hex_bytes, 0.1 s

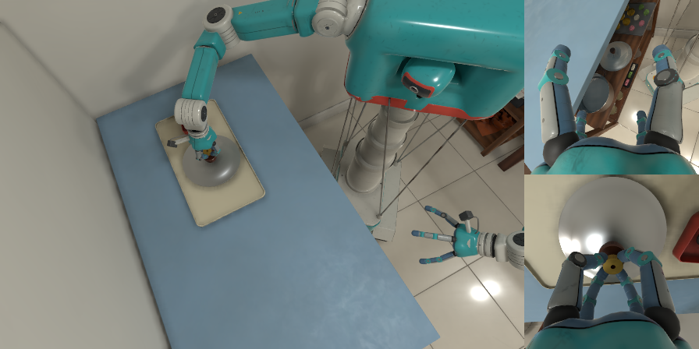R -226 891 495, 0 100 0, 41 0 91, 19, tips 0 -17 122, 20 0 123, 0 16 122, -14 0 122. L 403 898 215, -72 61 33, 17 -31 93, 126, tips 0 73 123, 73 0 123, 0 -73 123, -73 0 123. Base. Camera 965, -5 91 42, 100 6 0

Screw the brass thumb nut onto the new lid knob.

8017FD81B800800800F66800800800800800800800800800800800800800800800800800800000800800800800800800800800800800800800800800800
